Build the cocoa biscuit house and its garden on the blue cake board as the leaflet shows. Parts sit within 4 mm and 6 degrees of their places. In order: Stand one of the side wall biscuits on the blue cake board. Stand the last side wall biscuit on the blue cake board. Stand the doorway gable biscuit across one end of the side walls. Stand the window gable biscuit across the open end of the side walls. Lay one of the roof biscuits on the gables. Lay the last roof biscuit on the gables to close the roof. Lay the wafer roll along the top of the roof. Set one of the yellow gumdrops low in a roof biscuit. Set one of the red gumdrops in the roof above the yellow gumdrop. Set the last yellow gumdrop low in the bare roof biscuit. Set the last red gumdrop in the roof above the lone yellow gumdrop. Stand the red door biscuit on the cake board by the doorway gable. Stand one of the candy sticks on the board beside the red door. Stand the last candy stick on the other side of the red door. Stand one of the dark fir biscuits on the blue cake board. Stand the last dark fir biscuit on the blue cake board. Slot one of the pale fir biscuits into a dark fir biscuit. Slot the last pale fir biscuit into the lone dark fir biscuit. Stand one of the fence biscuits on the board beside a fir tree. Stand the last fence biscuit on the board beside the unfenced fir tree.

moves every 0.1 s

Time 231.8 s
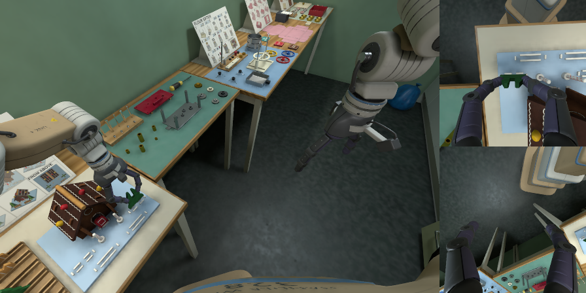C549 R562590320500600500407500463123t500430646i500570647e610507302 L427647324523596486449500414030t500523645i500477646e414552283

L497508498
hold
hold
hold
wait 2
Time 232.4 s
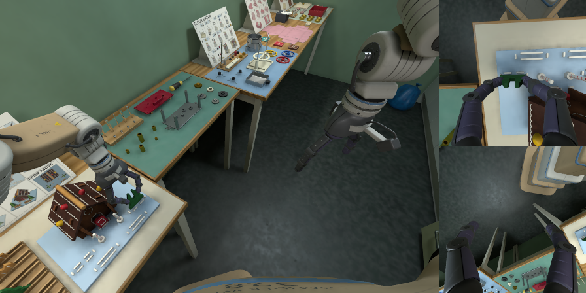C549 R562590320500600500407500463123t500430646i500570647e610507302 L427648324522597487449500414030t500523645i500477646e415554283

L498499495
L497499494
hold
hold
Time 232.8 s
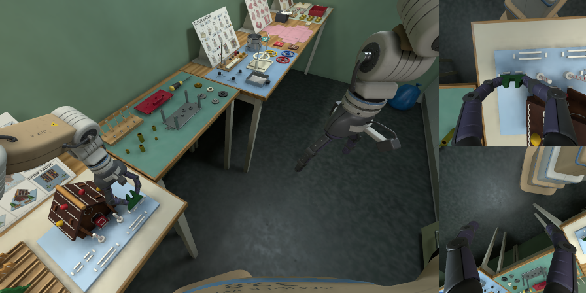C549 R562590320500600500407500463123t500430646i500570647e610507302 L426648324522597487449500414030t500523645i500477646e414554283

hold
L500499497
L500501497
L500503497501499499500
L500503497
